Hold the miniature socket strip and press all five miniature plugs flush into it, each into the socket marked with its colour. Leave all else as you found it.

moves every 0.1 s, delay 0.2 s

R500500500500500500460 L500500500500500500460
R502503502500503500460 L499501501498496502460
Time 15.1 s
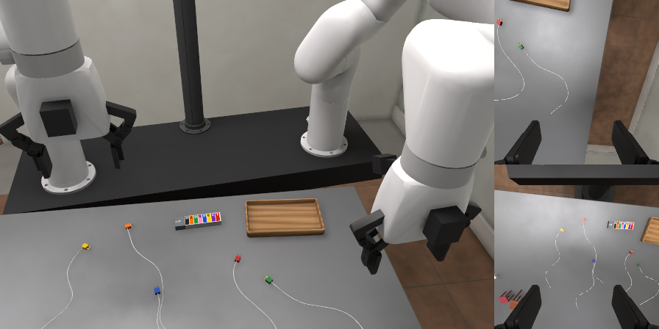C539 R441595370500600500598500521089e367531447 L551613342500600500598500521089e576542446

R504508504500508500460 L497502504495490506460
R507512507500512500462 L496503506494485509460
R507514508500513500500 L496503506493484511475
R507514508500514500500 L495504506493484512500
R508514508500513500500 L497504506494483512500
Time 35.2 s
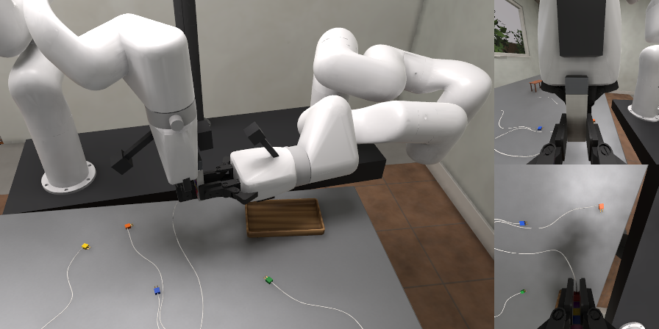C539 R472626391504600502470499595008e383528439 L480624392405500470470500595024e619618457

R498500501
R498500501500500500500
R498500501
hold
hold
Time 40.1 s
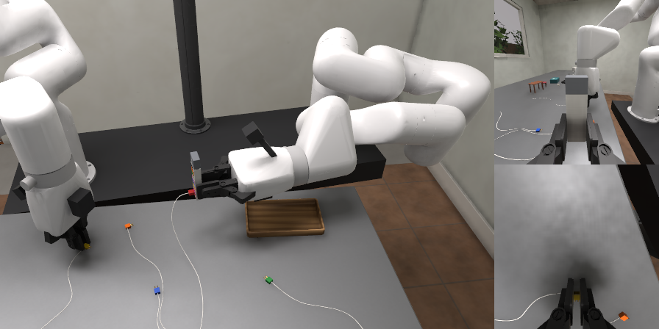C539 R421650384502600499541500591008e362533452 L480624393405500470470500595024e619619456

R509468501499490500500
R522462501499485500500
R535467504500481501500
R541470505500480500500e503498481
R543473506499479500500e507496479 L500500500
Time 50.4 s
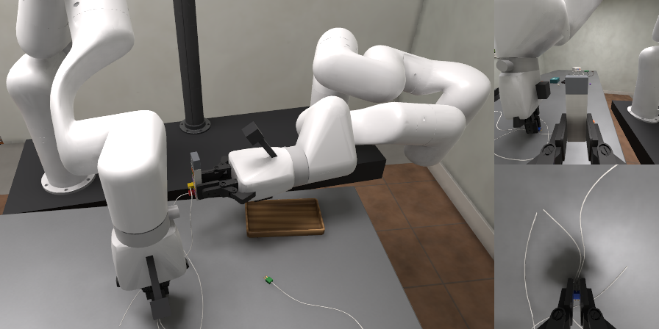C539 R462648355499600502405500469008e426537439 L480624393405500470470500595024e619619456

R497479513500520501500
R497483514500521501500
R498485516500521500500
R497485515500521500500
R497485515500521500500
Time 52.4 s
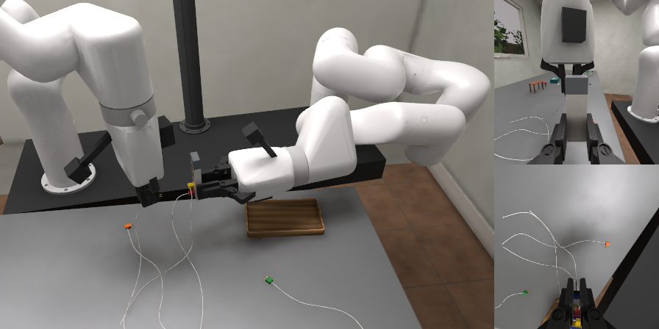C539 R458619382502600500452501587008e371531438 L480624393405500470470500595024e619619456

R523500517501511500500e517495501
R525503513500506500500e521495500
R518504506500502500500e517496499
R509503503
hold
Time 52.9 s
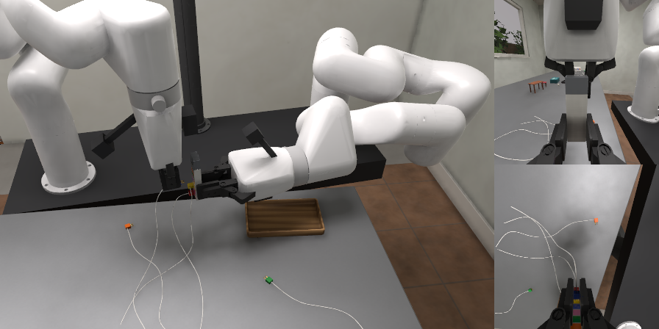C539 R467618390502600500471500596008e375530440 L479624393405500470470500595024e619619456

hold
hold
R501500500
R502501500501500499500
R503501500
R501500500501500500500
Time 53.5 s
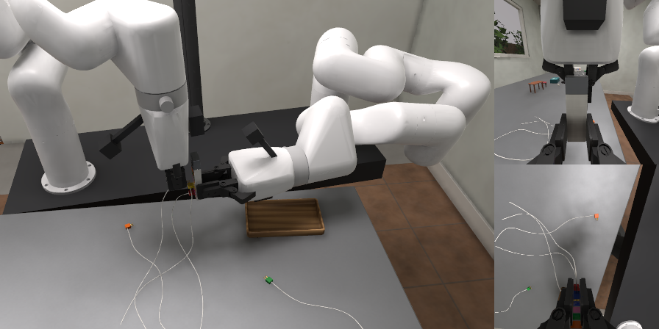C539 R469619391502600501471500596008e377529440 L480624393405500470470500595024e619619456

R502499500
R501500500
R502500501
R503500501
R505500501
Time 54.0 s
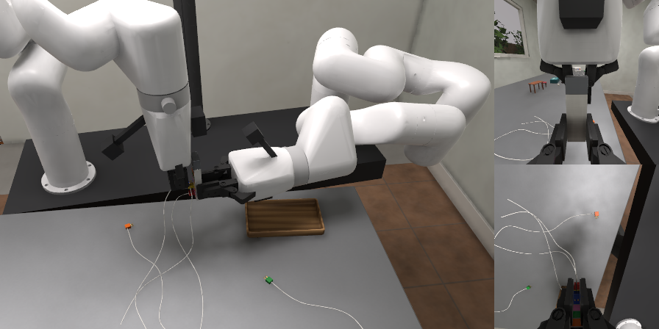C539 R470619391502600502470499596008e378529440 L480624393405500470470500595024e619619456

R505500501500499499500
R505500501500499498500
R505500502500499497500
R505500502501500496500
R504499502501500496500
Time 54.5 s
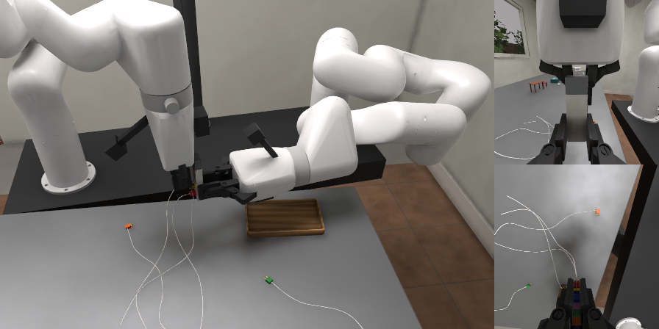C539 R471619391503600502470499595008e379529440 L480624392405500470470500595024e619619457

R504499501500500498500
R504498501499499501500
R505498501499499503500
R505498502499500503500
R503499502
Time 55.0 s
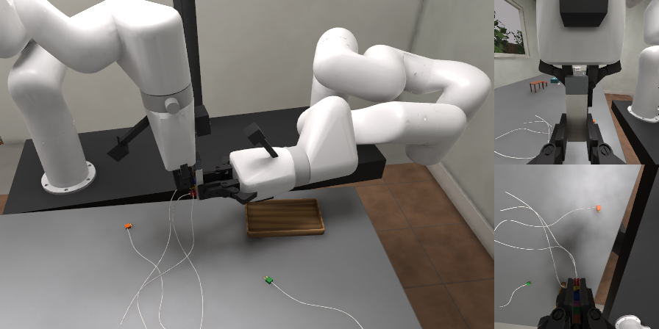C539 R472619391504600502470499595008e379529440 L480624392405500470470500595024e619619457

R502499502500500499500
R500499501
R499499500
R498500500
R498500500500500500500
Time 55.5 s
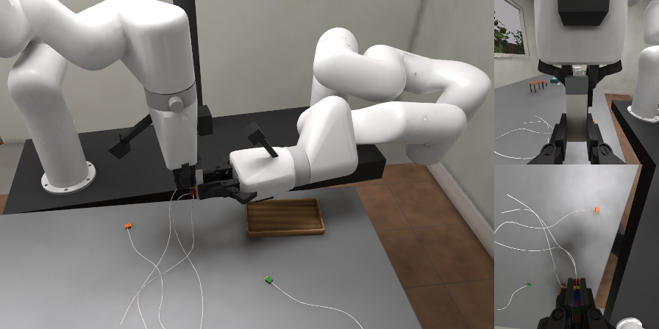C539 R472619391502600501470499595008e380528440 L480624393405500470470500595024e619619457

hold
hold
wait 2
L500500500500500500510
L500500500500500500507
hold
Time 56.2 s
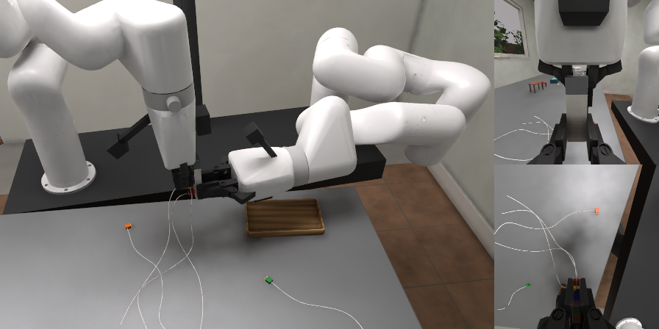C539 R471619391502600501470499595008e380529440 L479624393405500470470500595024e619619456

hold
L500499500
L500493500
L500486500
L500484500
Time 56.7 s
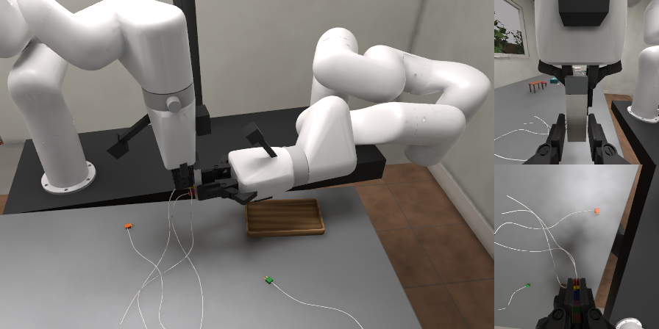C539 R471619391502600501470499595008e380529440 L480623393405500470470500595031e619619456

L500487500
L500493500
hold
hold
L500500500500500500469
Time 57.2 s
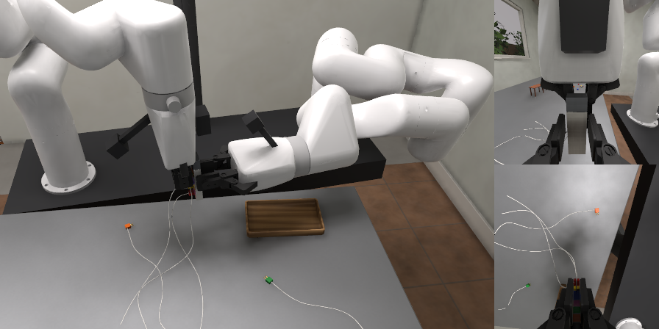C539 R471619391502600501470499595008e380529440 L480618392405500470470500595031e619616455

hold
hold
hold
hold
hold
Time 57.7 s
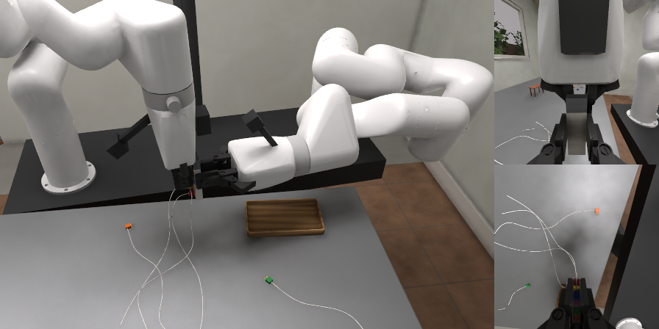C539 R471619391502600501470499595008e380529440 L480617393404500470470500596024e619616455

R500500500500500500513
hold
hold
hold
R494499497500499500500
R483495493500498500500
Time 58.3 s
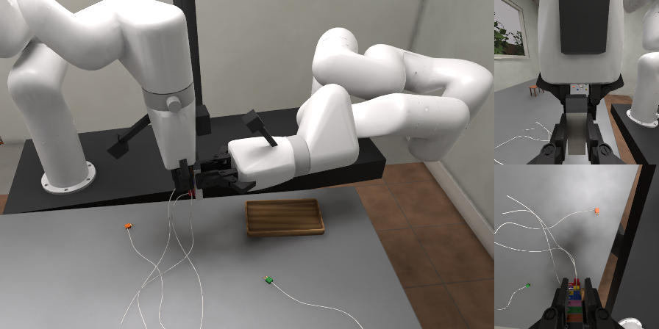C539 R471619391502600501470499595022e380529440 L480617392405500470470500595024e619616455

R479492487500493500500
R486491484500486500500e490503495
R495493483500481501500e500501493
R499493483500480500500
R502494483500479500500
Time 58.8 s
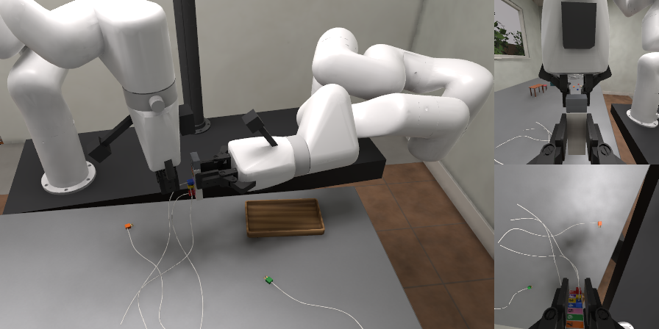C539 R465616387502600501461499592022e375530439 L480617392405500470470500595024e619616455

R504494484499479500500
R505494484499479500500
R505495485499480500500
R507497485500480500500
R509499486500479500500
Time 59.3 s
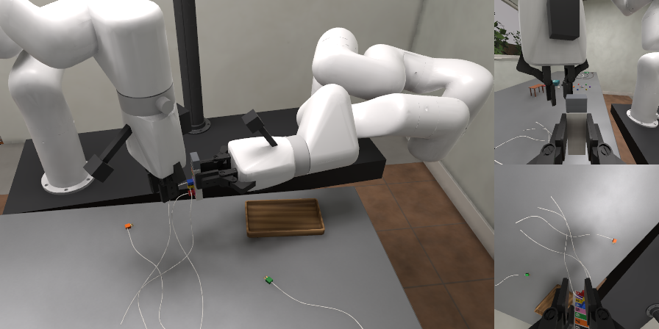C539 R466613379502600502431500572022e379529437 L479617392404500470470500596024e619616455

R512501487500479500500
R513503488499479500500
R516506489499480500500
R520509491500480500500
R524512492500480500500
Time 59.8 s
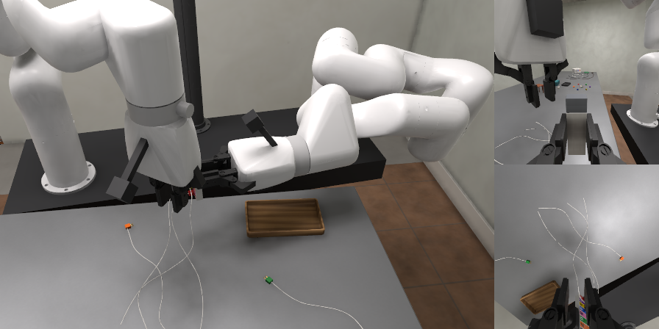C539 R471613372501600502410500543022e390528438 L480617392405500470470500595024e619616455

R525514493500479500500e551508517
R525515492499479500500e548512513
R526515493499479499500
R527516493500479499500
R526517493500479500500
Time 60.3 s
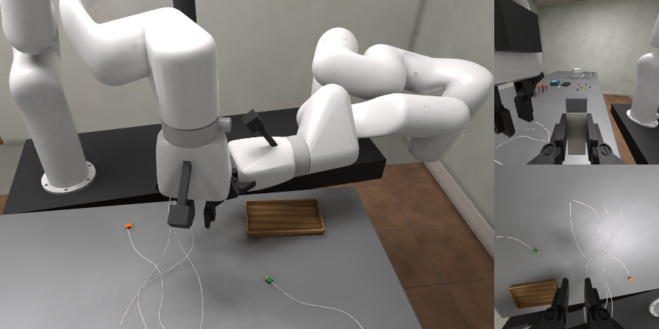C539 R482619368499600502400499509022e414531445 L479617392404500470470500596024e619616455

R527516494500479500500
R527515493500479499500
R527515492500480499500
R526516494500480500500
R526517494500479500500
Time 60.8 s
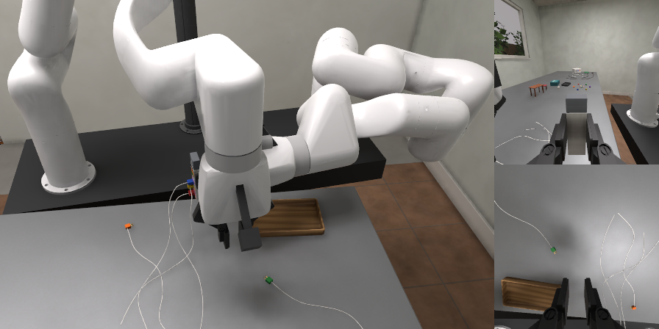C539 R495626364499600502404499473022e430538443 L480617392405500470470500595024e619616455

R525518494500479499500
R522524494500480499500
R519531496500482499500
R512533497500486500500e516517494
R505529498500491500500
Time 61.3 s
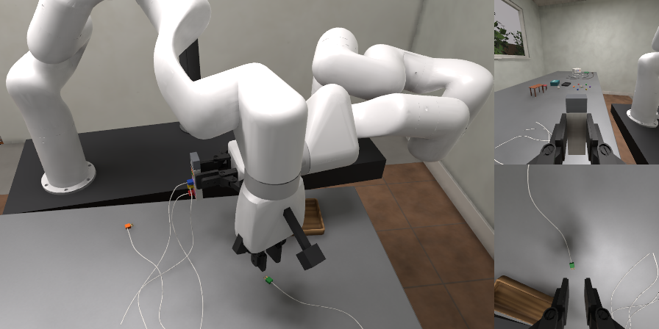C539 R508636361498600501420500441022e440547438 L479617392405500470470500595024e619616455

R501519499500495499500
R500510500
hold
R501500500
hold
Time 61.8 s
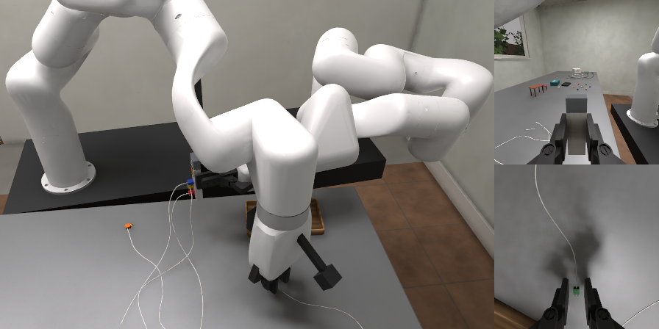C539 R511648360498600502430500429022e445553435 L480617392405500470470500595024e619616455

hold
R500503500
R500505500
R499506501
R499503500
hold
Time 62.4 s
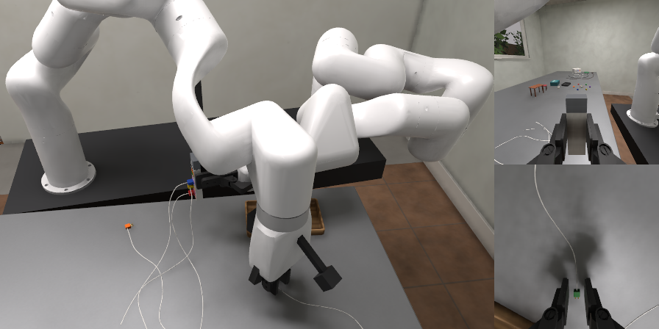C539 R511649360499600502430500429022e445553435 L480617392405500470470500595024e619616455

hold
R500501500500501500479
hold
hold
hold
hold
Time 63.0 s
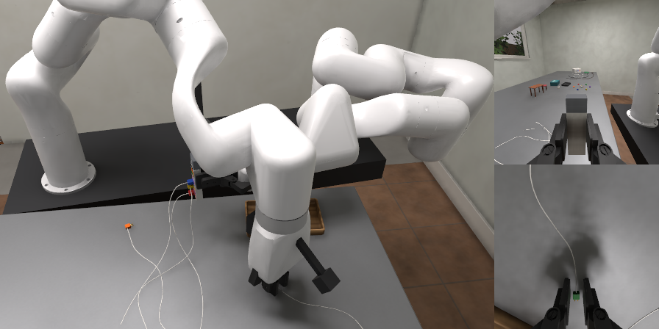C539 R511650360499600502429500430011e446553435 L480617392404500470470500596024e619616455

hold
R500493501500501500500
R500481500500504500500
R499465500499509500500
R495457500500514500500
R491459505500517500500
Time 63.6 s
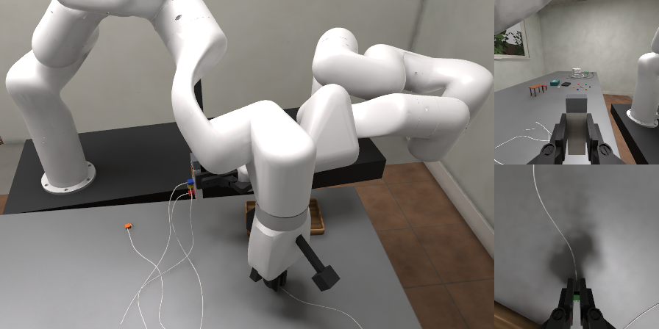C539 R511647361499600502427500431008e445552436 L480617392404500470470500596024e619616455

R484467505500519501500e486484512
R480478508500520501500
R477485509500521501500
R476487508500521500500
R475489509500521500500
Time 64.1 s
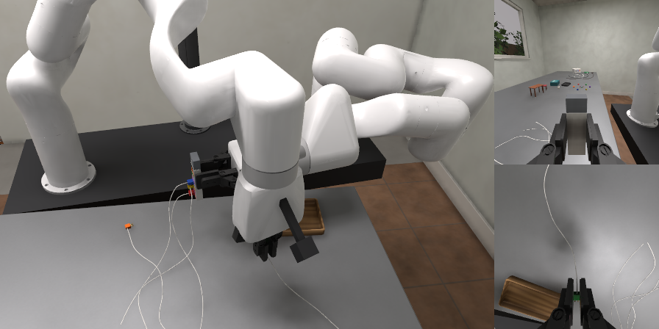C539 R505630363499600501411500455008e437544440 L480617392404500470470500596024e619616455

R476490509500521500500
R476490509500520501500
R476490509500520501500
R476489509500520500500
R476490509500521500500e471487504
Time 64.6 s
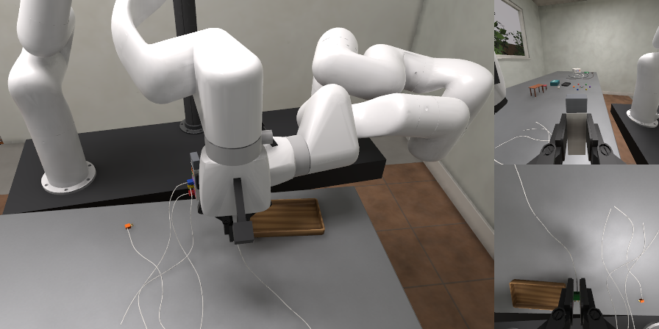C539 R493624367500600501401500490008e426536445 L480618392404500470470500596024e619616455

R477491509500521501500
R479491510500520501500
R480492510500520501500
R481494511500521500500
R483495512500521500500
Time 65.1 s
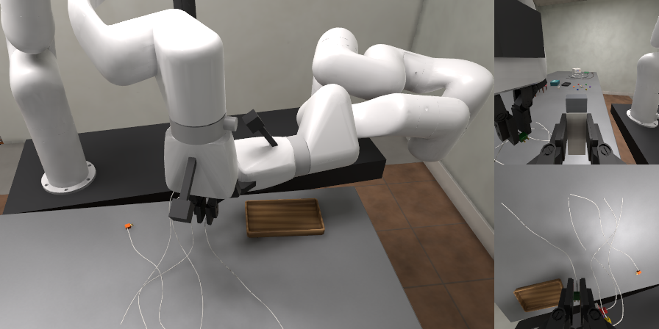C539 R482619372500600501403500525008e410530445 L480617392405500470470500595024e619616455

R484494512500521500500
R484494511500521501500
R486494512500520500500
R486495512501521500500 L500500500
R485496512501521500500
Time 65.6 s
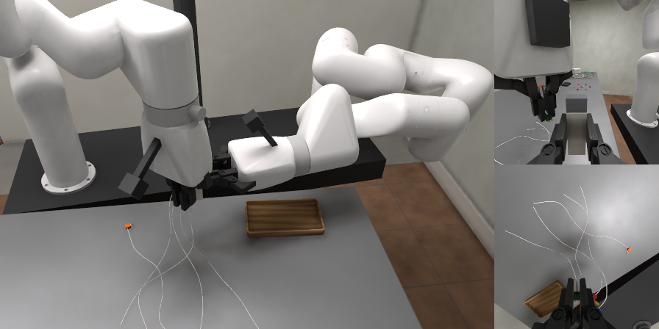C539 R473616377501600500419501558008e387529435 L480617393404500470470500596024e619616455

R486496512501520501500
R487496512500520500500
R488497512500520500500e481504502
R491498514500521500500e484504502
R496499515501521500500
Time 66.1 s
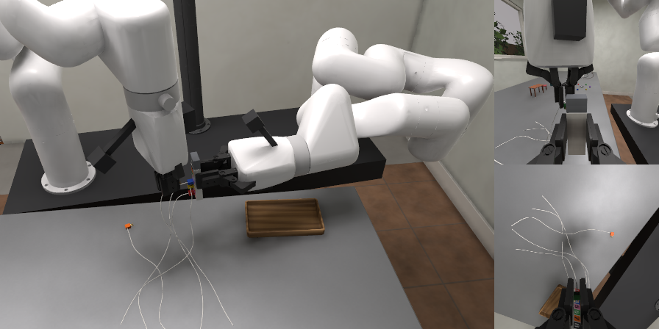C539 R466614383501600500444501583008e375530435 L480617393404500470470500596024e619616455

R504501514501516500500
R513503510500508500500
R515504507
R510502504
hold
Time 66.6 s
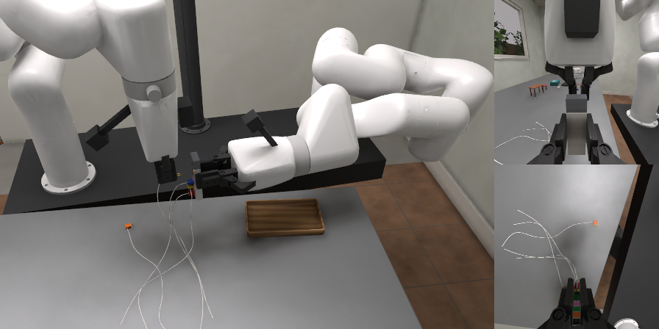C539 R466614390502600500471500596008e372531437 L480617393404500470470500596024e619616455

hold
hold
R501501500
R502501500
R502501500500500499500
R502500500
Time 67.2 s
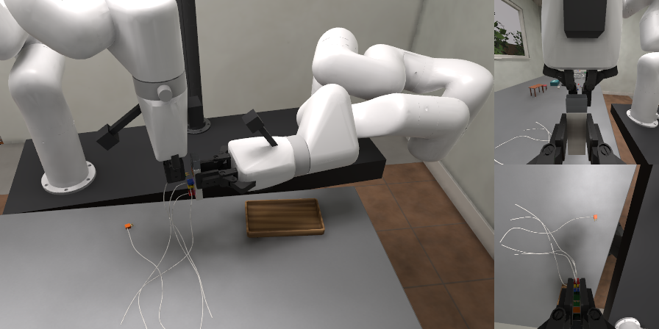C539 R469614391502600500470500596008e374530437 L480617393405500470470500595024e619616455

hold
R501500501
R502500501
R503500501
R504500501
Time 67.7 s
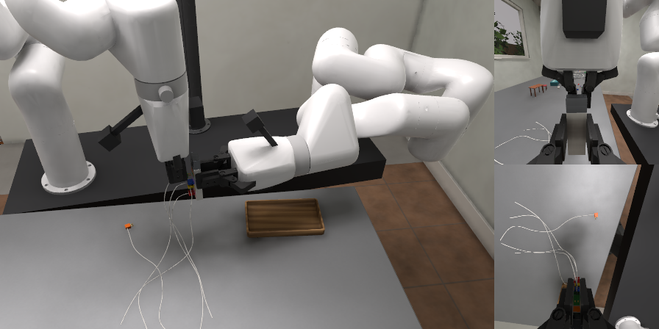C539 R469615391503600500471501596008e374530437 L480617393404500470470500596024e619616455

R505499501
R505499501500499498500
R506500501501499497500
R505500501501499496500
R505500501501500496500
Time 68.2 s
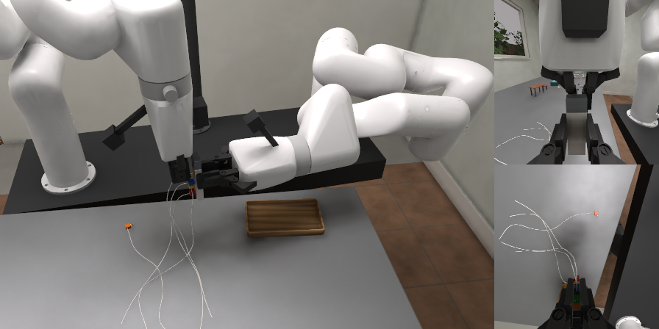C539 R471615391503600500470501596008e376530437 L480617392405500470470500595024e619616455

R504499502500500498500
R503498501499500500500
R504498501499500502500
R504498501499500503500
hold
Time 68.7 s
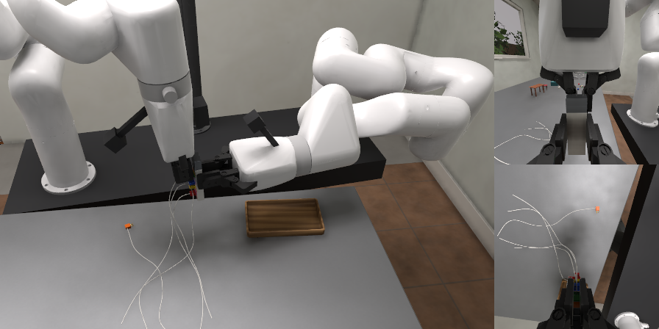C539 R472615391505600501470501595008e375530437 L480617392405500470470500595024e619615456

R502499501
R500499501
R498499501
R498500500
R498500499e496501497
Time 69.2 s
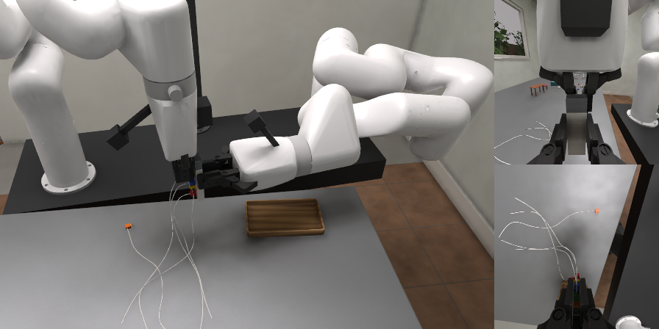C539 R472615391502600500470501595008e378529438 L480617392405500470470500595024e619616456

R498500499e497501497
Re498501498
hold
hold
R500500500500501501513
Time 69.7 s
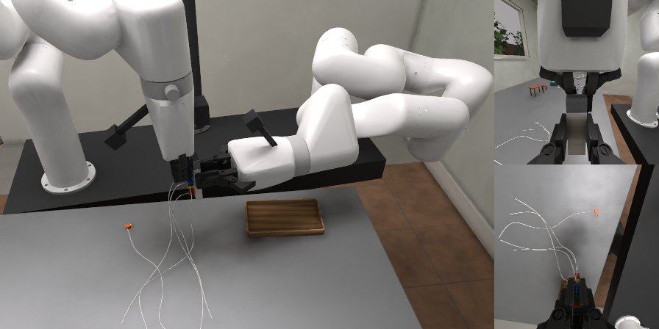C539 R471615391503600500470501595008e376530437 L479617392405500470470500595024e619616455

hold
R500500500
hold
R494499498
R483496495
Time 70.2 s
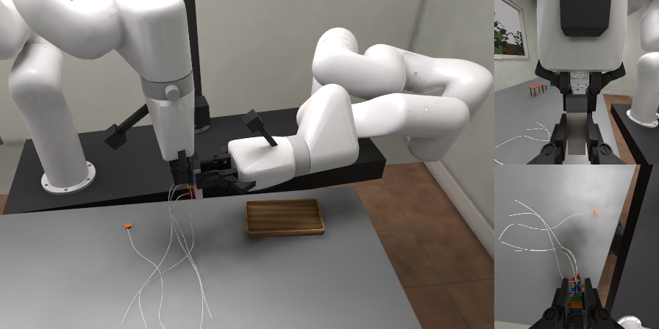C539 R471615391502600500471501596021e376530437 L480617393404500470470500596024e619616455

R470499493500499499500
R461508494500497499500e462512500
R457522499500496500500e462514501
R460534503500495501500e468513503
R464541508500493501500e475511505
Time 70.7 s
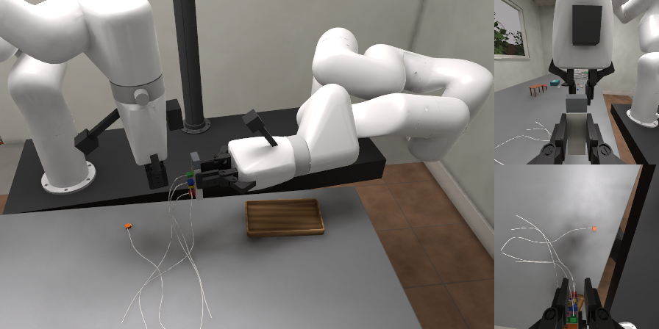C539 R459616389503600500468501595021e366532437 L480617393405500470470500595024e619616455

R465545509501493501500e479510507
R468544507501494500500e484508507
R474543507500494500500e492503506
R483537505499495500500e501499503
R491531503
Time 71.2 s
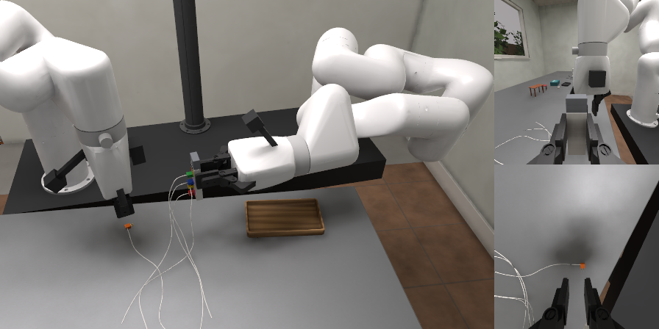C539 R441637392502600501458499591021e354538440 L480617393405500470470500595024e619616455

R498519500500499500500
R499509500
R500502499
hold
hold
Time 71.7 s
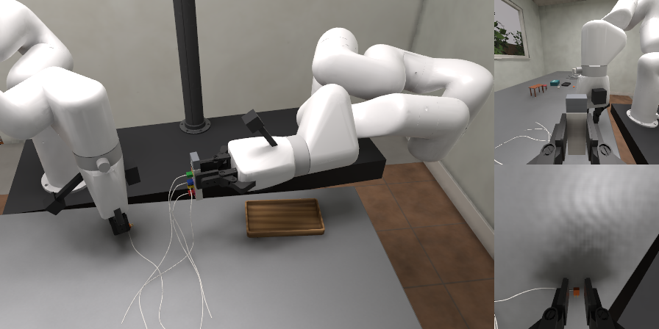C539 R438648393501600501455499589021e357536439 L479617393404500470470500596024e619616455

R500502500
R500504500
R500505501
hold
hold
hold
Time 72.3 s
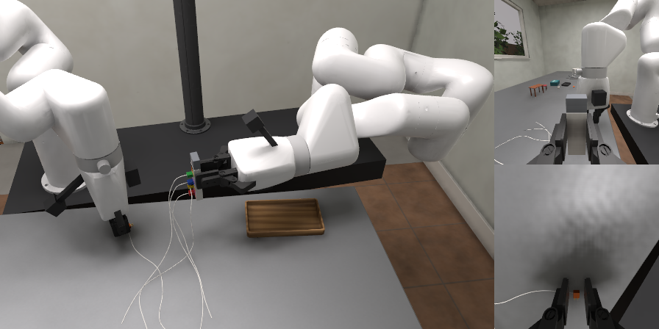C539 R438649393501600501455499589021e358535439 L480617393405500470470500595024e619616455

R500500500500500500479
hold
hold
hold
hold
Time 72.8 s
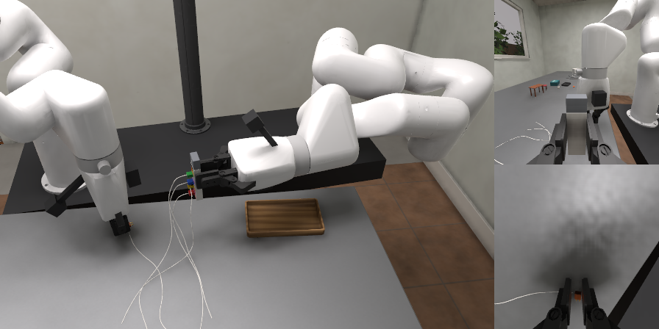C539 R438649393502600501455499589008e358535439 L480617393404500470470500596024e619616455

hold
R500502500
R500506500
R500508500
R500508500
R500508500
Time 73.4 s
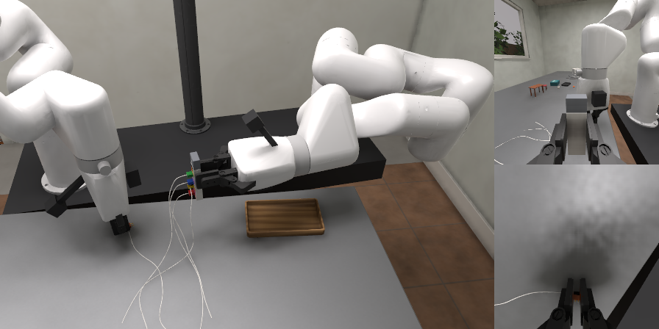C539 R438650393502600501455499589009e359535439 L480617393405500470470500595024e619616455

hold
R500498500499501500500
R501481500499502500500e482508505
R505462498499503500500e474513507
R513449494499504500500e481511504
R520446493499506500500e495503499
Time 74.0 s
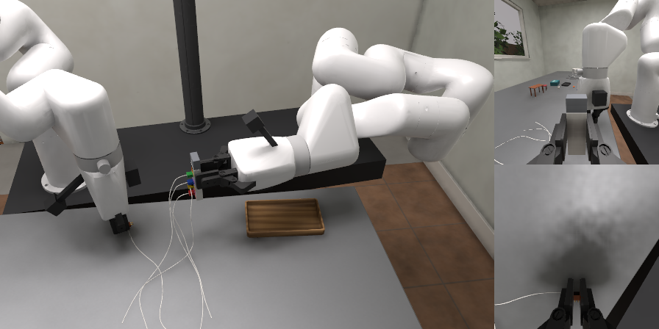C539 R438648394502600501456500590008e356536440 L480617393404500470470500596024e619616455

R525445492499507500500e507496496
R529446490499507500500e516492494
R532448489499506500500e523488493
R536459493499505500500e530486493
R542478501500504500500e537484494
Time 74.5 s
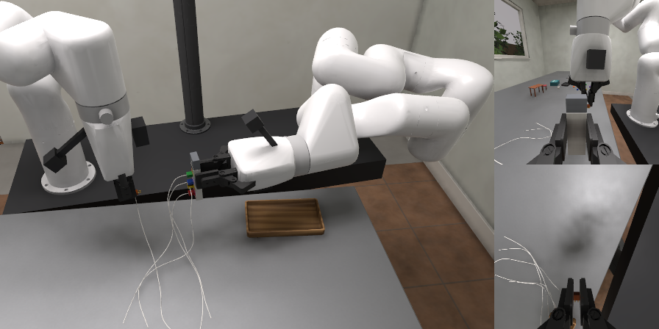C539 R447622390503600497465503594008e354538440 L479617393404500470470500596024e619616455

R542495507e537486495
R534502508
R521504506
hold
hold
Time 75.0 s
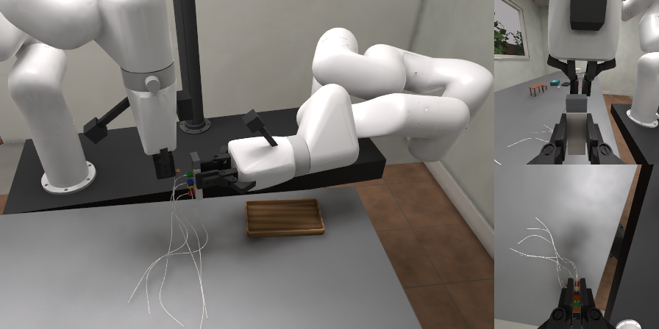C539 R466611390502600497471504596008e370531438 L479617392404500470470500596024e619616455

hold
R500500500
hold
hold
hold
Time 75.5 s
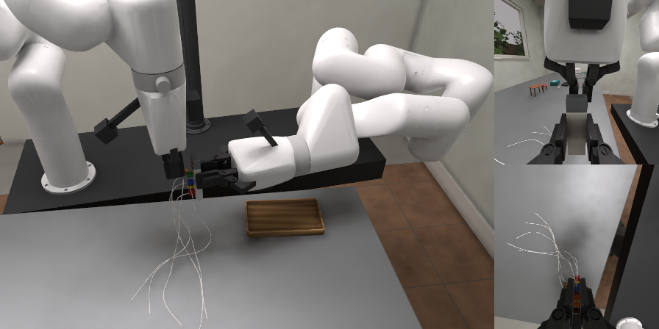C539 R468612391503600497471504596008e372530438 L480617393405500470470500595024e619616455

hold
hold
hold
hold
hold
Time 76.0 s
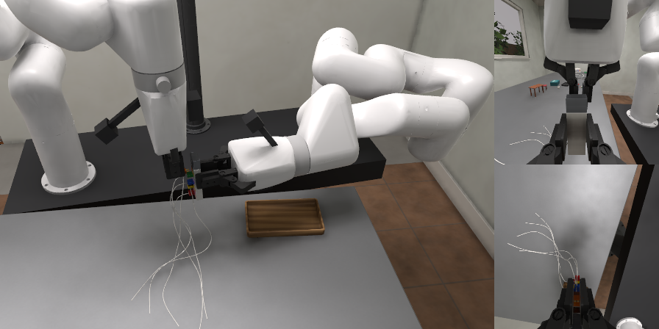C539 R468612391503600497471504596008e372530438 L480617393404500470470500596024e619616455

hold
hold
hold
hold
hold
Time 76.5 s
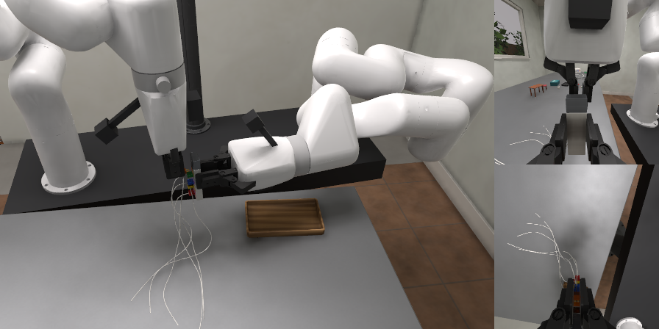C539 R468612391503600497471504596008e372530438 L480617393404500470470500596024e619616455

hold
hold
hold
hold
hold
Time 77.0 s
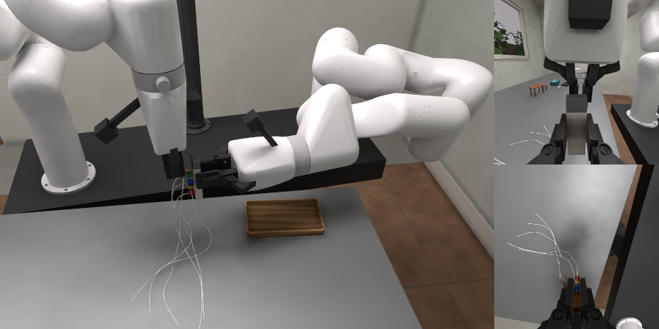C539 R468612391503600497471504596008e372530438 L480617393404500470470500596024e619616455

hold
hold
hold
hold
hold
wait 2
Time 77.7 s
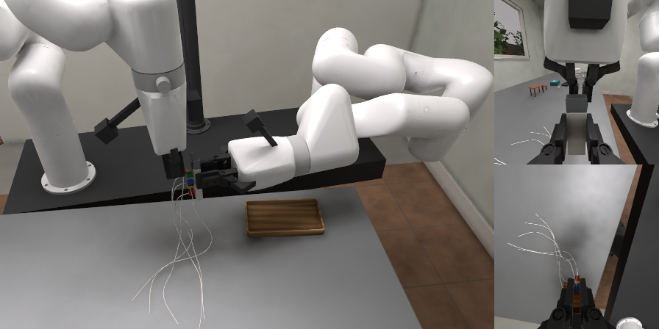C539 R468612391503600497471504596008e372530438 L480617393404500470470500596024e619616455

hold
hold
hold
hold
hold
hold
